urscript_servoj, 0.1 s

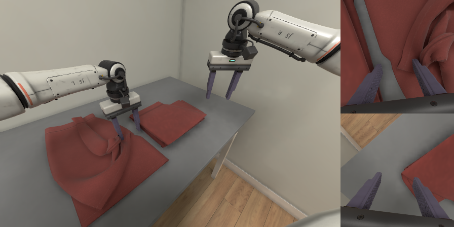R joints 115 56 -94 87 -84 103 -126, 504 -368 937, 12 -6 -99, 40 92 -1, 70. L joints 102 1 -107 54 -70 84 -109, 559 6 801, 0 -1 -100, -35 94 0, 67. Torso joints 200. Base. Head -20 37. Camera 151 -30 1183, 75 -27 -60, -34 -94 0
servoj([2.0000, 0.9847, -1.6421, 1.5244, -1.4636, 1.7990, -2.1985]) # right
rq_move(116) # right
servoj([1.7868, 0.0128, -1.8704, 0.9453, -1.2161, 1.4609, -1.8996]) # left
rq_move(122) # left
set_torso([0.200])
set_base([0.000, 0.000, 0.0000])
set_head([-0.3498, 0.6495])

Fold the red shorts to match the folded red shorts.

servoj([1.7831, 0.0086, -1.8705, 0.9239, -1.2187, 1.4632, -1.9162]) # left
set_base([0.000, 0.000, -0.0002])
set_head([-0.3485, 0.6492])
